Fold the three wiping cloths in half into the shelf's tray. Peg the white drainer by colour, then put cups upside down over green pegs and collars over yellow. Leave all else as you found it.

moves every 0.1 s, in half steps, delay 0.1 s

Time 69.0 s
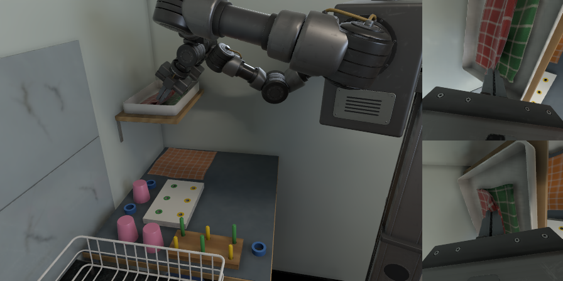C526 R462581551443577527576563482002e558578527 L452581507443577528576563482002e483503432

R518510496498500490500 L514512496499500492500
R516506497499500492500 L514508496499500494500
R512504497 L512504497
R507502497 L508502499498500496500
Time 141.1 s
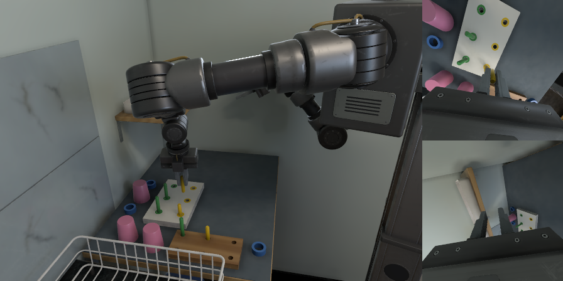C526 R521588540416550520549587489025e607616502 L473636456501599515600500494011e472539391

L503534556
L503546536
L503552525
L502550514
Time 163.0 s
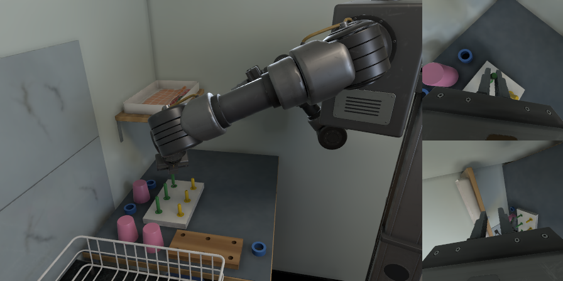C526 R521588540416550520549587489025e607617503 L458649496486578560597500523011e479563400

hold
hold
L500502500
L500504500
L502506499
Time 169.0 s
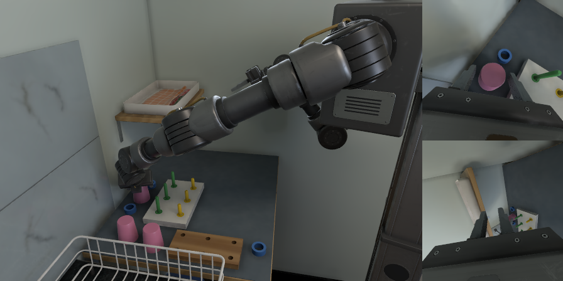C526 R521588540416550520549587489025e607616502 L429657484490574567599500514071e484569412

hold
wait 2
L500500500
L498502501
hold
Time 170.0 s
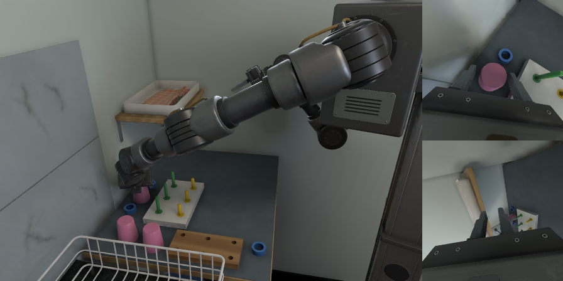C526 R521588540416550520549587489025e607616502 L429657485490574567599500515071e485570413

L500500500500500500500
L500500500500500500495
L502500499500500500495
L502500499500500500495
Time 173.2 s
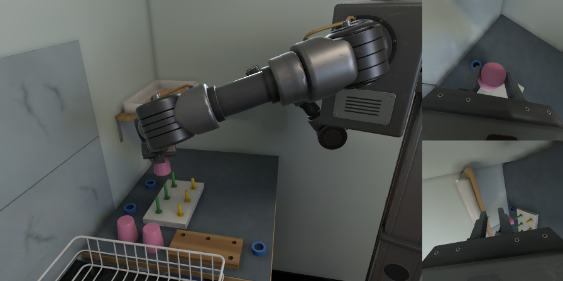C526 R521588540416550520549587489025e607616502 L452633493489573567599500516052e476555391

L532516512
L519528507e505514511
L505536502
L500538500
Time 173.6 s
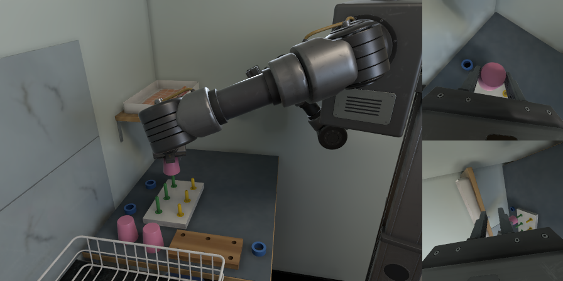C526 R521588540416550520549587489025e607616502 L458634495489573567599500515052e477558393

L499538498
L502538499
L500536500
L502536499
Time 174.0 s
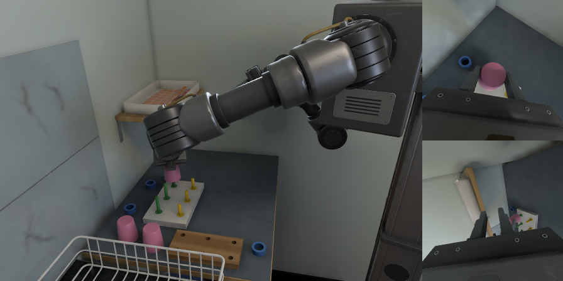C526 R521588540416550520549587489025e607616502 L459642495490573567599500515052e478562394

L500532500
L500526500
L502518499
L499510498
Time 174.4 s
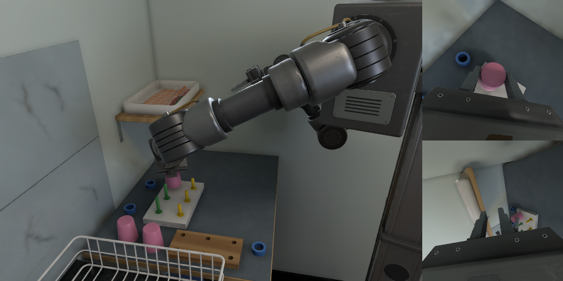C526 R521588540416550520549587489025e607616502 L459650495490573567599500515052e480566396

hold
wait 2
L500500500
L500502500
L500504500
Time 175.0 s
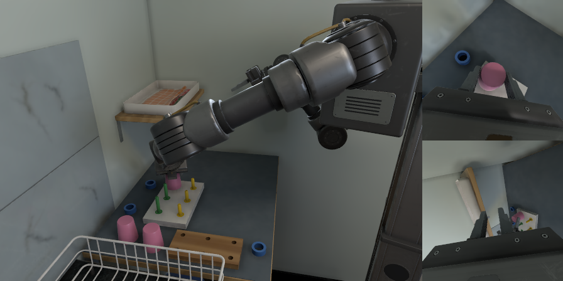C526 R521588540416550520549587489025e607616502 L459651495490573567599500515052e481567397

L502506499
hold
L500504500
L500506500
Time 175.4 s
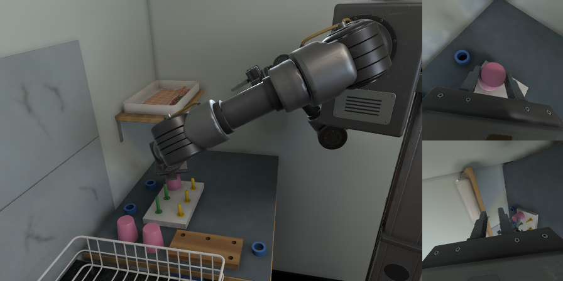C526 R521588540416550520549587489025e607616502 L459651495489573567599500515052e481567397

L500500500
hold
hold
hold
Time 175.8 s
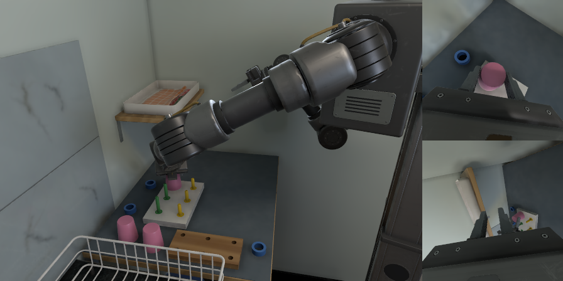C526 R521588540416550520549587489025e607616502 L459651495490573567599500515052e481567397

hold
hold
L500500500500500500514
hold
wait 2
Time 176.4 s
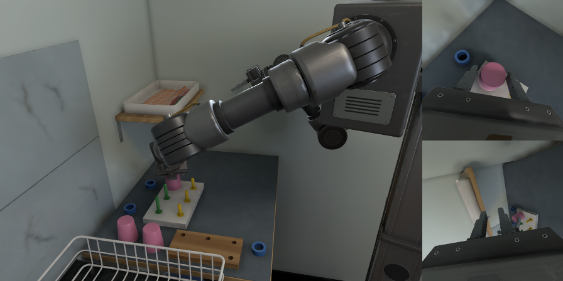C526 R521588540416550520549587489025e607616502 L459652495490573567599500515064e481567397

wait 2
L502494499
L503488497
L502476490
L502468486
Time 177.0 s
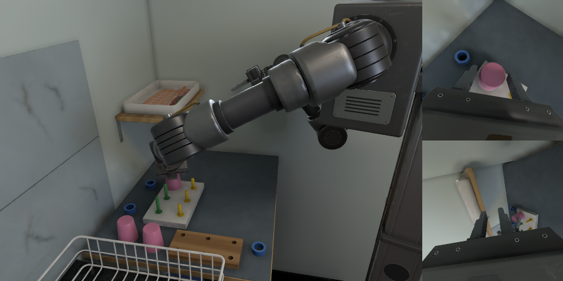C526 R521588540416550520549587489025e607616502 L459651495489573567599500515066e481567396

L499458478498500501500
L495454469493500499500
L484456455486500498500
L471466436477500497503
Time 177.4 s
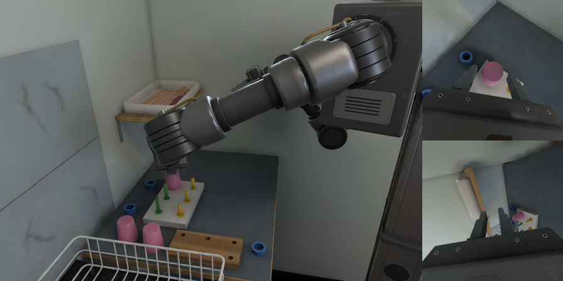C526 R521588540416550520549587489025e607616502 L459643491489574566599500515066e478562390

L461482419474500496500e482446480
L454496409473500495500
L447506399476500496500
L447510399479502497500
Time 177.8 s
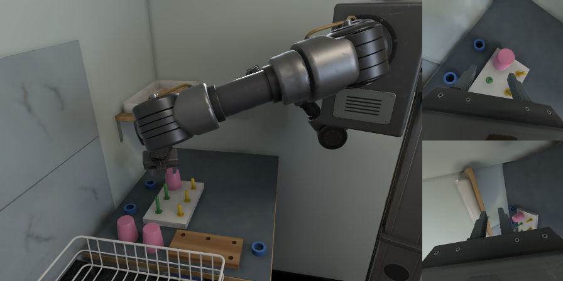C526 R521588540416550520549587489025e607616502 L453639478491583555599501516069e475552386

L444510396479500497500
L446510400480500496500
L447510403480500496500e496476491
L451510406481500498500
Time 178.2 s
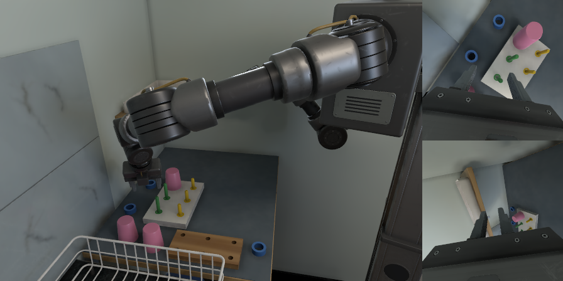C526 R521588540416550520549587489025e607616502 L441641456493591541599500515069e474548380

L455512415481500498500
L462518427484500499500
L472530443
L481542458
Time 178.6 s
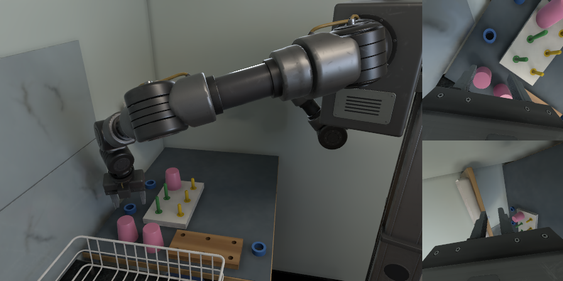C526 R521588540416550520549587489025e607616502 L432643439495595531599500515069e474545380

L487546477
L492542488
L498538495
L499534498
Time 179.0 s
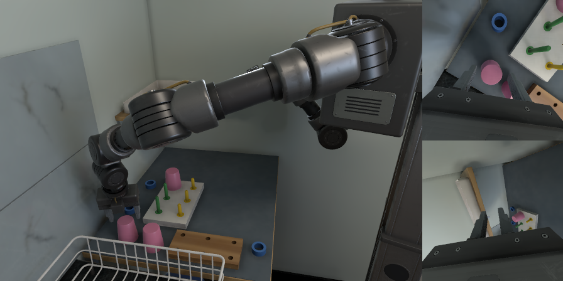C526 R521588540416550520549587489025e607616502 L429651433496596529599500515069e475550382

L500528500
L500518500
L500510500
hold
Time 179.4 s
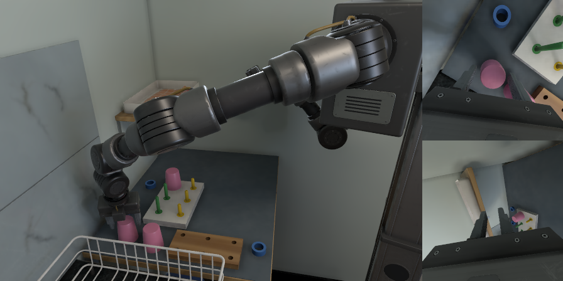C526 R521588540416550520549587489025e607616502 L429657432495596529599500515069e476554385

hold
hold
hold
L500498500500500500495
hold
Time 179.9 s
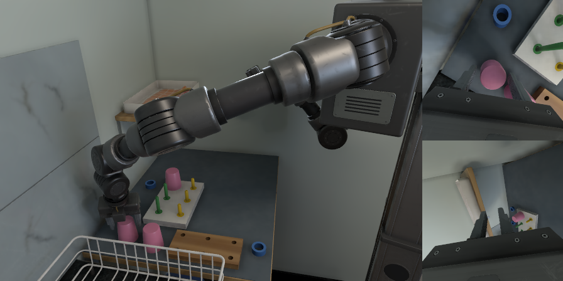C526 R521588540416550520549587489025e607616502 L429658433495596529599500515069e476555385

L500498500500500500495
hold
L500500500500500500495
hold
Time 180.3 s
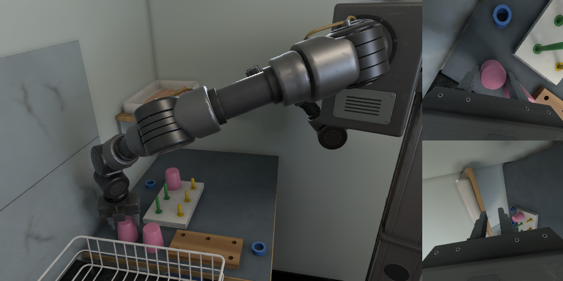C526 R521588540416550520549587489025e607616502 L429658433495596529599500515060e476555385

L502500499500500500495
hold
L500500500500500500495
hold
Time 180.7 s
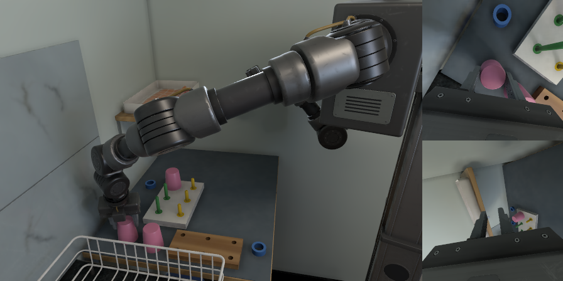C526 R521588540416550520549587489025e607616502 L429658432495596529599500515053e476555385

hold
hold
L501496502
L501492502
L500482500
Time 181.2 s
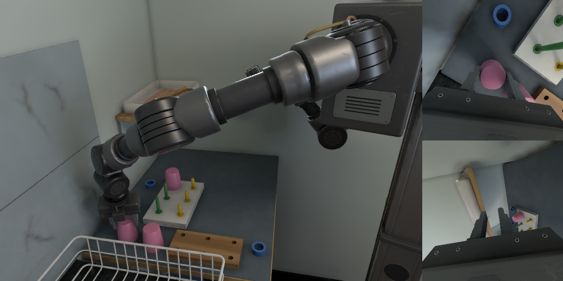C526 R521588540416550520549587489025e607616502 L429657433495596529599500515053e476555385

L500474500
L502466499
L503458501499500498500
L505450506e493460484
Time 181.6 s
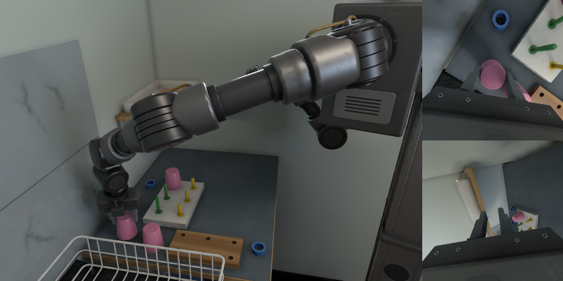C526 R521588540416550520549587489025e607616502 L429652433495596529599500515053e475552383

L508444512
L509438516
L512434521
L517438527
